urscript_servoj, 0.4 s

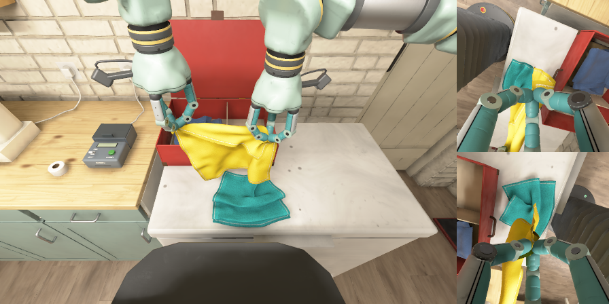R joints 114 28 -93 111 -103 110 61, 419 -85 305, 0 -1 -100, -97 24 0, 2, tips 0 -10 143, 7 3 142, -8 4 143. L joints 130 29 -109 109 -86 98 91, 421 114 338, 0 0 -100, 65 76 0, 0, tips 0 9 143, 5 -4 143, -6 -4 142. Torso joints 419. Base. Head 0 48. Camera 106 3 602, 66 0 -75, 0 -100 0
servoj([1.9916, 0.4812, -1.6231, 1.9320, -1.7983, 1.9199, 1.0671]) # right
rq_move(252) # right
set_thumb([0.000, -0.010, 0.143]) # right
set_index([0.007, 0.003, 0.142]) # right
set_middle([-0.008, 0.004, 0.143]) # right
servoj([2.2713, 0.4977, -1.9108, 1.8957, -1.5072, 1.7051, 1.5964]) # left
rq_move(255) # left
set_thumb([0.000, 0.009, 0.143]) # left
set_index([0.005, -0.004, 0.143]) # left
set_middle([-0.006, -0.004, 0.142]) # left
set_torso([0.419])
set_base([0.000, 0.000, 0.0000])
set_head([0.0007, 0.8386])

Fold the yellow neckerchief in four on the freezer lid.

servoj([1.9917, 0.4801, -1.6226, 1.9327, -1.7984, 1.9203, 1.0692]) # right
rq_move(231) # right
set_thumb([0.000, 0.009, 0.131]) # right
set_index([-0.015, -0.009, 0.125]) # right
set_middle([0.016, -0.009, 0.124]) # right
servoj([2.2723, 0.4999, -1.9116, 1.8977, -1.5078, 1.7062, 1.5962]) # left
rq_move(225) # left
set_thumb([0.000, -0.009, 0.131]) # left
set_index([-0.018, 0.010, 0.123]) # left
set_middle([0.017, 0.009, 0.124]) # left
set_base([-0.001, -0.116, 0.0004])
